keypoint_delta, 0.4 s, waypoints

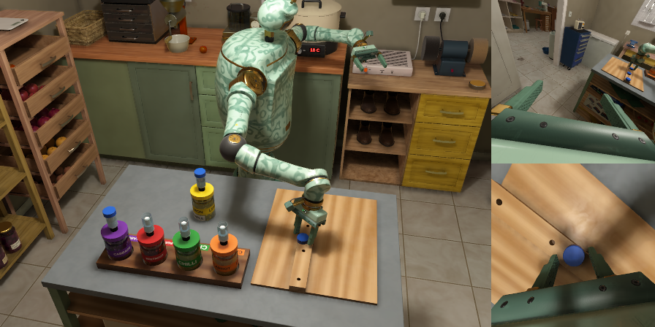R 158 1075 1092, -17 98 -13, -61 0 79, 56. L 559 859 1959, 27 34 -90, -96 -1 -29, 110. Base. Camera 1125, -2 58 82, 100 3 0

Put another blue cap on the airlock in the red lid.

R499504501501500499501500499 L500500500 B500500500
